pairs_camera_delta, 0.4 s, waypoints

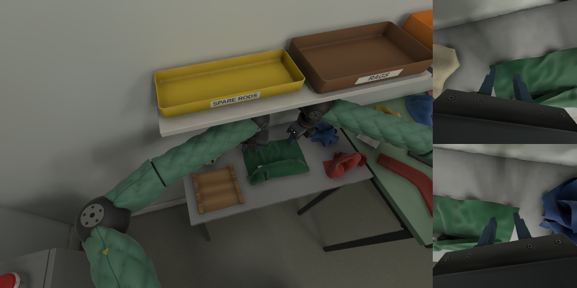R 321 -20 843, -4 50 87, 83 -47 31, 37. L 138 19 826, 6 48 87, 98 12 -14, 37. Base. Camera 748, -3 -52 -85

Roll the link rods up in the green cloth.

R: position x=+4 y=-10 z=+6 rotation rx=+0.4 ry=+12.3 rz=+16.1 | L: position x=-8 y=-6 z=+4 rotation rx=-1.2 ry=-12.6 rz=-16.6 grip=-3 | base forward=+0 left=+0 turn_left=+0.0
